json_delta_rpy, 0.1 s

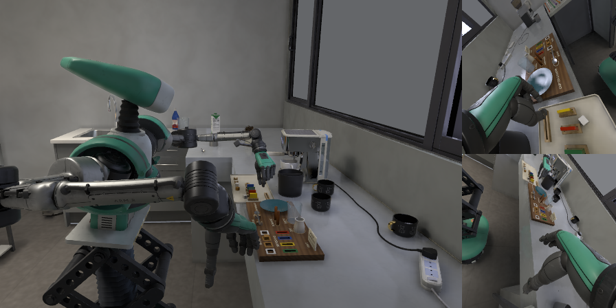R 330 -423 1041, 0 0 -100, 51 86 0, 96, tips 15 -12 123, 21 106 124, 4 106 125, -13 107 122, -28 104 102. L 526 299 939, 1 -6 -100, -25 97 -6, 8, tips 15 -30 124, 16 -62 125, 6 -44 74, -10 -40 66, -21 -39 59. Base. Camera 306 -933 1395, 6 97 -25, 100 -6 1

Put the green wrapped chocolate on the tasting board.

{"left": {"position": {"x": -7.9, "y": 19.4, "z": -4.2}, "rotation": {"roll": -0.2, "pitch": 0.4, "yaw": -2.6}, "index": {"index_x": 1.0, "index_y": -0.4, "index_z": -0.2}}}
